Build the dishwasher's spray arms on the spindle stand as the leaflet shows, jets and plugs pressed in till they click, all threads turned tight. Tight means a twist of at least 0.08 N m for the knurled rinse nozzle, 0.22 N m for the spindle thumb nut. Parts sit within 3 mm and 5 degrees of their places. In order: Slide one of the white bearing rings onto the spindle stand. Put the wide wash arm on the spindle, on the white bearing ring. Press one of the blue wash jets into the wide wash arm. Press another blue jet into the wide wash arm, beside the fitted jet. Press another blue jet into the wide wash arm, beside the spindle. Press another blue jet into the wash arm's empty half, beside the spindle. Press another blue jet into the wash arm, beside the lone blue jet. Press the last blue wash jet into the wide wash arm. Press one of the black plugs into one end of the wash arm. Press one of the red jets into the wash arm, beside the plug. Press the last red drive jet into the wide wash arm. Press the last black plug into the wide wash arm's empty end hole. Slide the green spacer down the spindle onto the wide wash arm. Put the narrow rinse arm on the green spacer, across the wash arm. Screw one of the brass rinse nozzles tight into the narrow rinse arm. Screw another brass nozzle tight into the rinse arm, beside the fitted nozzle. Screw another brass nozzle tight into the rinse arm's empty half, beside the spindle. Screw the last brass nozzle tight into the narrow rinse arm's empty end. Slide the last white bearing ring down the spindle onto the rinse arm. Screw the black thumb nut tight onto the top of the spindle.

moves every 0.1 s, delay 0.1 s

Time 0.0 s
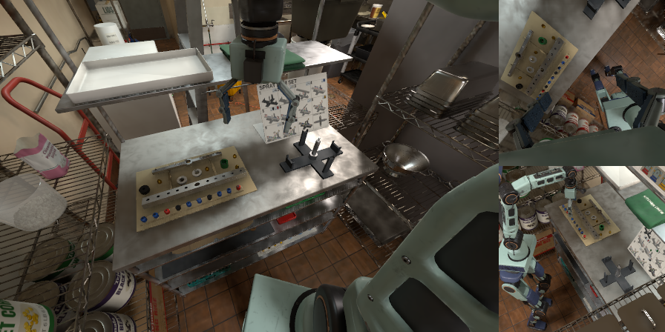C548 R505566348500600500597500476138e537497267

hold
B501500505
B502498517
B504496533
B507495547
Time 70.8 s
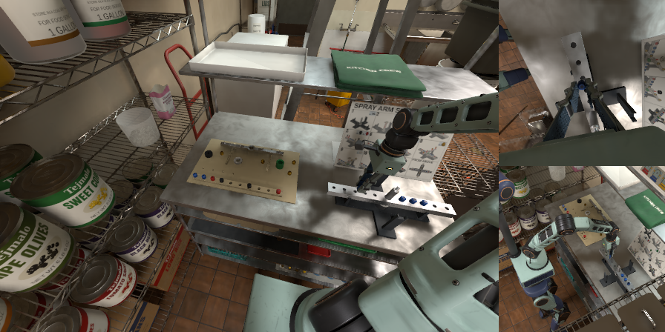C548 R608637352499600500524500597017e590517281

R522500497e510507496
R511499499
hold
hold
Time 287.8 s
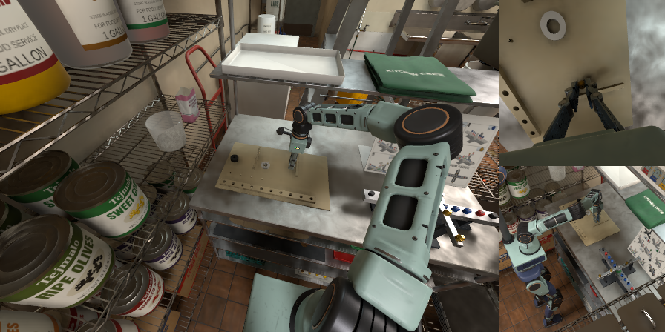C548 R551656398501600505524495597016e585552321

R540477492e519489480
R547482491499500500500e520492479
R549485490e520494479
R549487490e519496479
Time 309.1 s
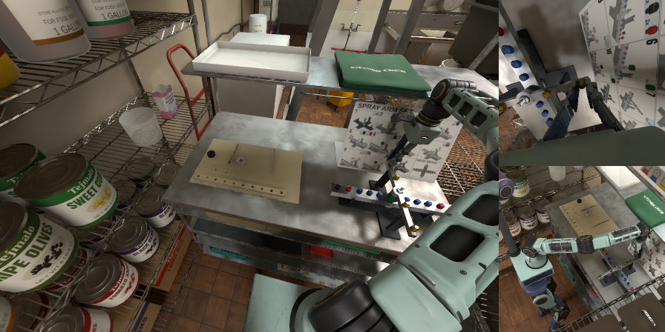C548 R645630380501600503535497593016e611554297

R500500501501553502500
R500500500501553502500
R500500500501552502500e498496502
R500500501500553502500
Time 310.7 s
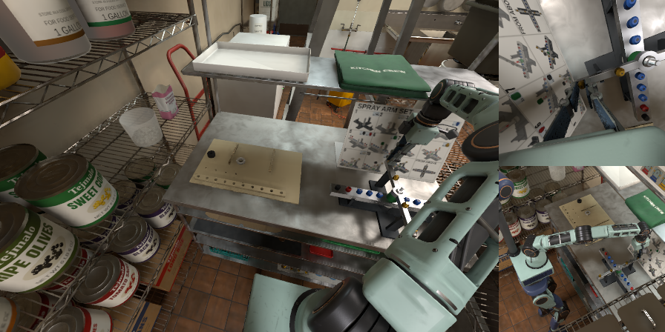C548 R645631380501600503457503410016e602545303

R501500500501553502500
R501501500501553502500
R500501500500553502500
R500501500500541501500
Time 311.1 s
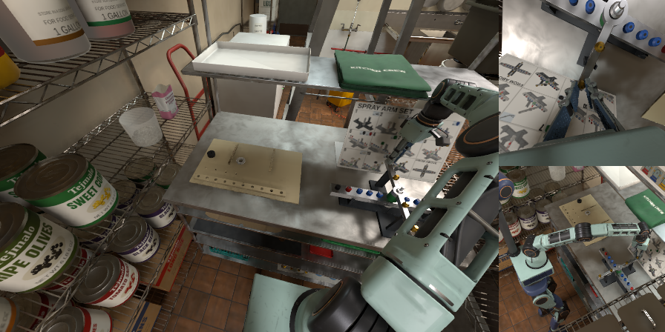C548 R645630380501600504405502469016e599544304

R500500500500520500500
R500500500500505500500
hold
hold
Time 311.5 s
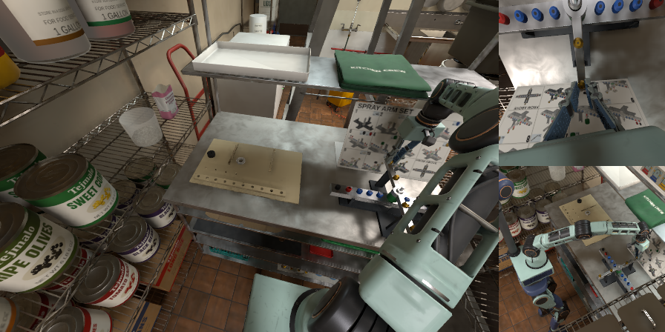C548 R645630380501600503400501506016e597543306

R500500500500500500510
R500500500500500500509
hold
hold
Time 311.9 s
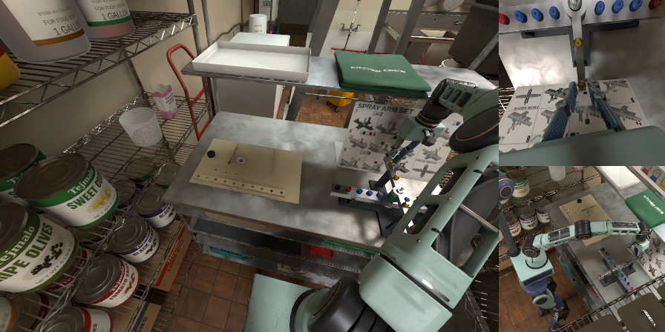C548 R645630380501600503400501506025e597543306

R500500500500488500500e505503497
R500500500500467499500
R501501500499452498500
R500501500499448498500
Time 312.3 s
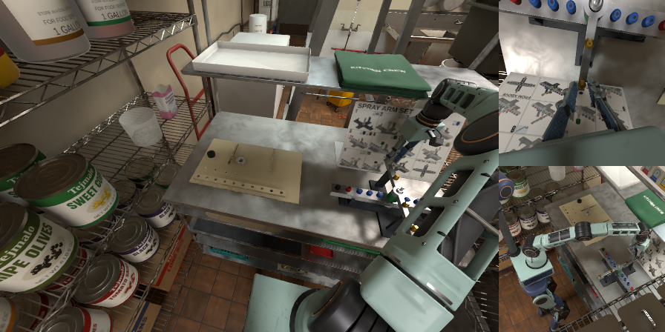C548 R645630380501600503404502474025e598543305

R500500501500447499500
R500499500500447498500e509504494
R500500499500448498500
R499501500499447498500
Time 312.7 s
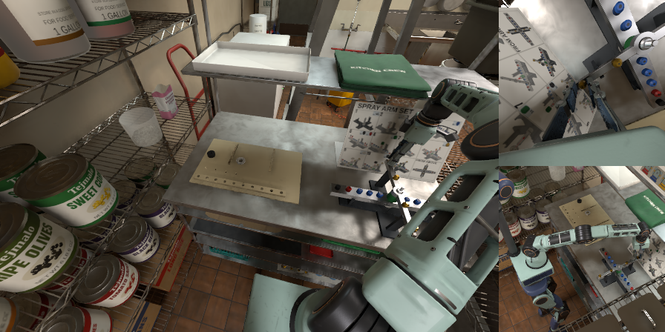C548 R645630381501600504452504412025e601545303

R500501500499448498500
R500500501499448498500e507506496
R500499500500448498500
R501500499500448498500
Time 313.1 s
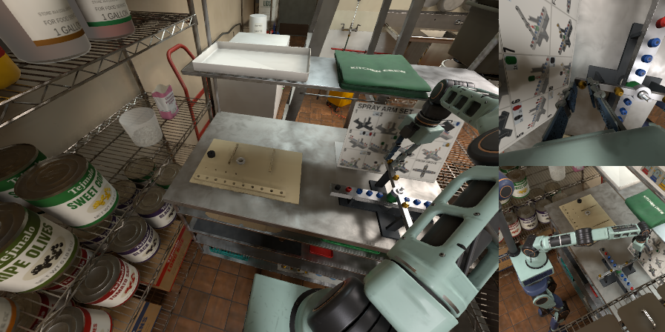C548 R645631381501600503529503404025e604548301

R500500500499448498500
R500500500499448498500
R500500500499447498500e506508497
R500500500499447498500
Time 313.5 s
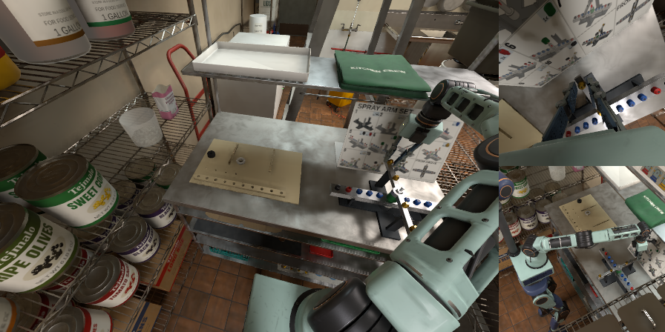C548 R645631380501600503589500454025e606549299

R500501500499447498500
R500500500500448498500
R500500500500448499500e506507497
R500500500499447498500
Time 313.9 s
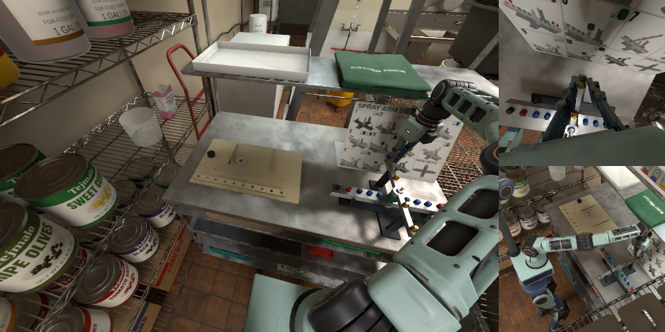C548 R645630380501600504595498532025e609551298

R500501500499448498500
R499500500499448498500e505508498
R500500500500460498500
R500500500500481499500
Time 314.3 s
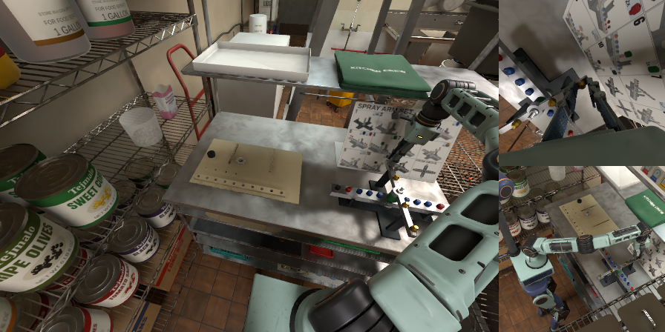C548 R645631380501600503545497589025e611555297

R500500500500495500500
hold
hold
R500500500500501500475
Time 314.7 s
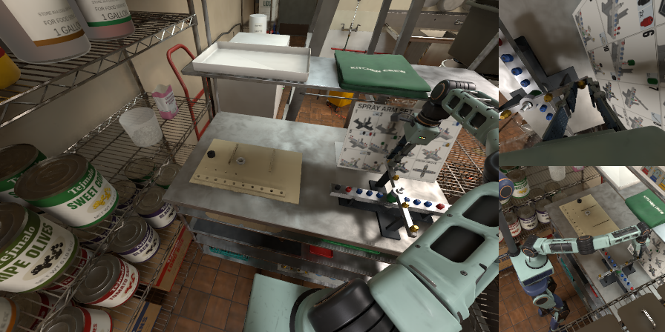C548 R645631380501600503536497593025e611555297

hold
R500500500500500500500
hold
hold
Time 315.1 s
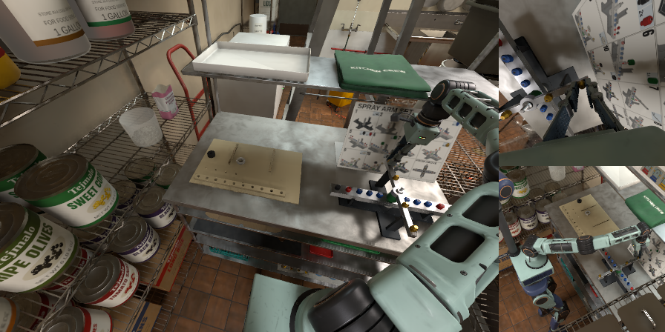C548 R645631380501600503537497593017e611555297

hold
R500500500500511500500
R500500500500532501500
R500500500500546502500
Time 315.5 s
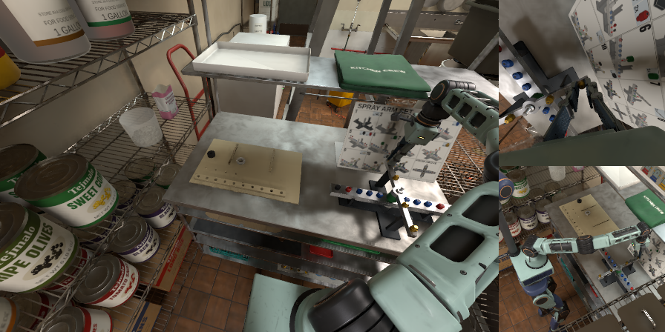C548 R645631380501600503549497587017e611555297

R500500500501550502500
R500500500501551502500e498496502
R500500501500551502500
R500500501500551502500
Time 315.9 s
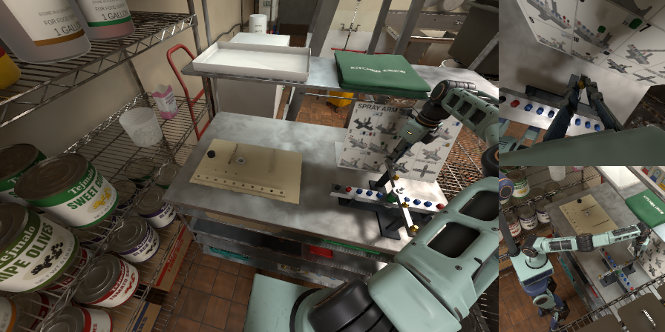C548 R645631380501600503596498529017e609552298

R500500501501550502500
R500500501501551502500
R500500501501551502500e497496501
R500500501501550502500
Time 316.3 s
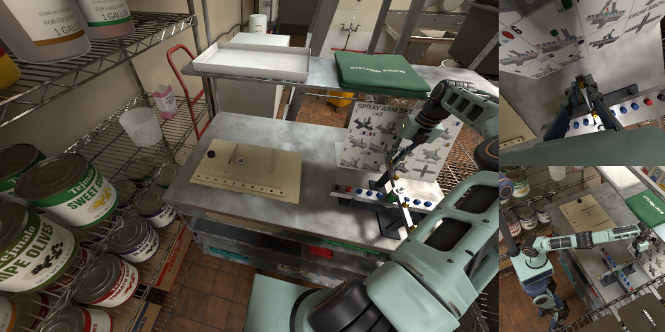C548 R645631380501600503589500454017e607550300

R500500501501550502500
R500500501501550502500
R500501501501551502500e496496502
R500501500501550502500
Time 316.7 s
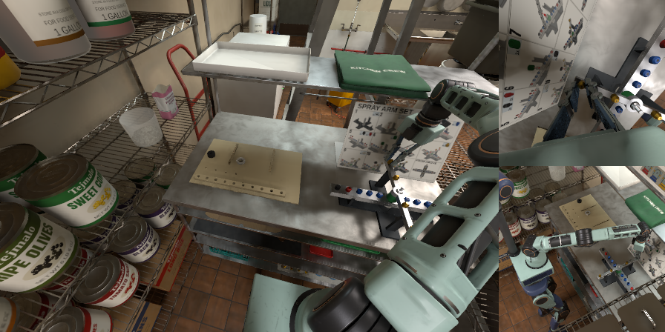C548 R645631380501600503532502405017e605548301

R500500500501550502500
R500500500501551501500
R500500500501551501500e496496502
R501500500501551502500
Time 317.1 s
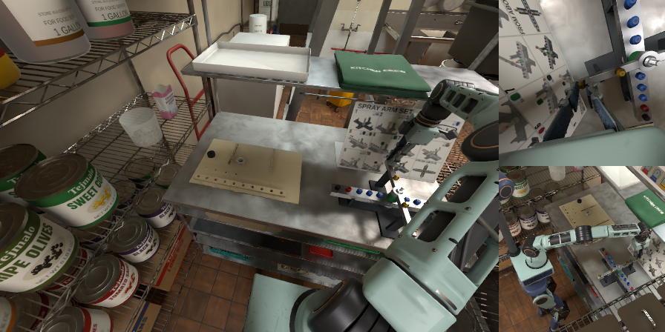C548 R645631380501600503457503410017e602546303

R501500500501551502500
R500500500501539501500
R500500501500519500500
hold
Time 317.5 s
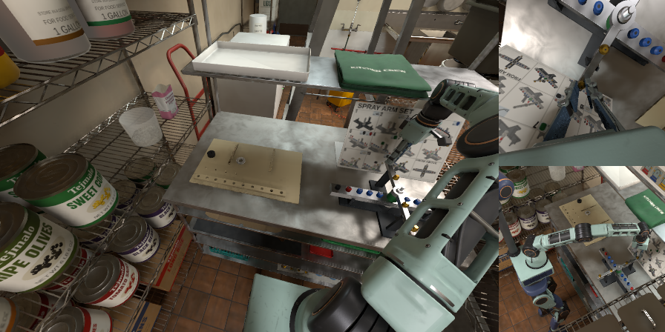C548 R645631380501600503412503452017e600544304

hold
R500500500501512500500
R500500500501522501500
R500500500500516500500
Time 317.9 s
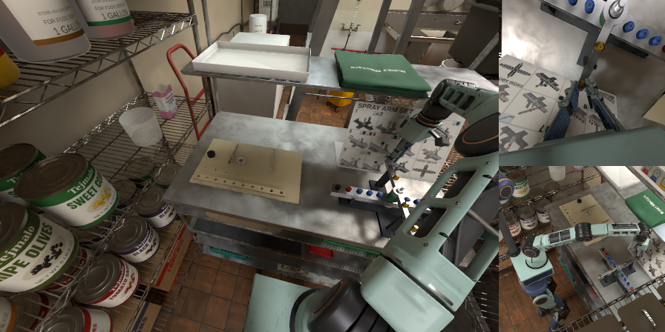C548 R645631380501600503407502465017e599544304

hold
R500500500500501500500
hold
R500500500500502500500
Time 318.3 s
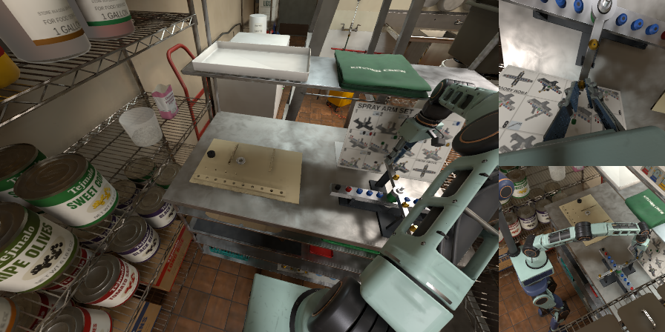C548 R645631380501600503404502473017e599544305

R500500500500512500500
R501500500500521501500
R500500500501516501500
hold
